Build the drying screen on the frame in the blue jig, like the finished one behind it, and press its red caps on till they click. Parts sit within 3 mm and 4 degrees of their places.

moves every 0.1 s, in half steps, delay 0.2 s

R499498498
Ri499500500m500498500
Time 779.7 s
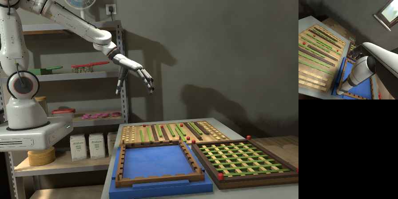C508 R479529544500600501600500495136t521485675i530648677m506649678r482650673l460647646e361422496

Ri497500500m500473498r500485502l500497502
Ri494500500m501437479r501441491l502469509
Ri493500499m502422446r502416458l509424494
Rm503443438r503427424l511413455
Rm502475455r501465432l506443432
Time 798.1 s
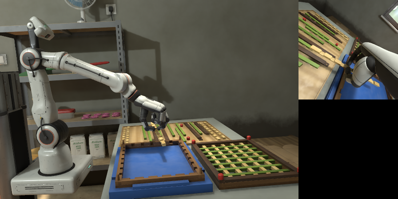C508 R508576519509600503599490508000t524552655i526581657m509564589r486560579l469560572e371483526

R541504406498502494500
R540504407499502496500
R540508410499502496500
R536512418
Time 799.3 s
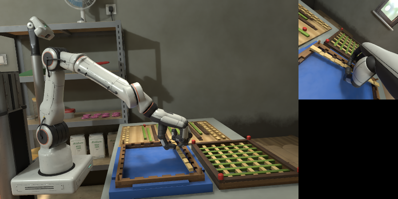C508 R524583483514599502599485506000t524552655i526581657m509564589r486560579l469560572e397485516

hold
R499504498498504501500t502508496r499501500
R497510497498508501500
R496512498
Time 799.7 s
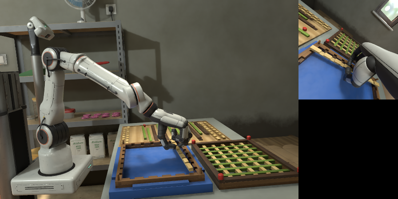C508 R525584482514599501599486504000t524552655i526581657m509564589r486560579l469560572e397485516

R497510500500502500500
R497504500
R494502499
R492498499
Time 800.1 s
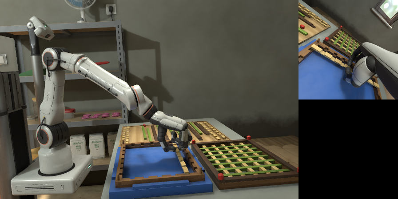C508 R524586482514599501599486502000t524552655i526581657m509564589r485561580l469560572e397485516

R492500499
hold
R497502500500500503500
R501504502499500508500
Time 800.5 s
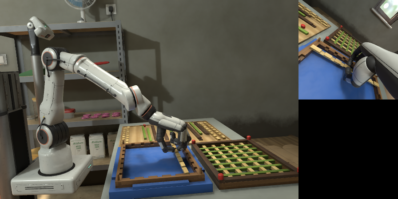C508 R523587482514599501599486502000t524552654i526581657m509564589r485561580l469560572e397485517

R503506500499500514500
R503508500498500517500
R503506500498500517500
R502504499499500511500
